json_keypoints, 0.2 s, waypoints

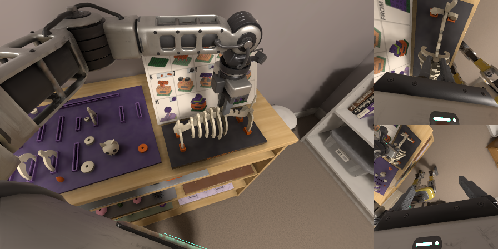R 316 -250 553, 0 0 -100, 0 -100 0, 110. L 462 12 147, 1 -1 -100, -84 -55 0, 22. Base. Head 17 53. Camera 111 21 506, 58 17 -80, 29 -96 0
{"right": {"points": [316.1, -250.5, 673.3, 316.1, -185.5, 553.3, 316.1, -315.5, 553.3]}, "left": {"points": [461.3, 13.3, 267.2, 444.6, 0.8, 147.2, 479.5, 23.6, 147.2]}, "base": [0.0, 0.0, 0.000], "head": [0.291, 0.926]}

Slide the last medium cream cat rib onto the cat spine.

{"left": {"points": [459.2, 16.9, 285.8, 442.6, 4.2, 165.8, 477.5, 27.1, 165.8]}}
